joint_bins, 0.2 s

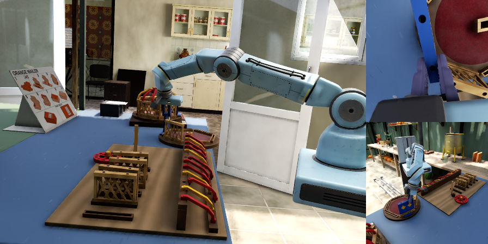R joints 3 71 -29 41 -11 75 45, 768 -204 121, 6 -34 -94, -99 -17 0, 14. Torso joints 573. Base. Camera 188 1093 393, 35 -91 -21, -93 -37 7

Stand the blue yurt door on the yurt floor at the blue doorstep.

128 129 128 127 128 128 128 0 128 128 128 128
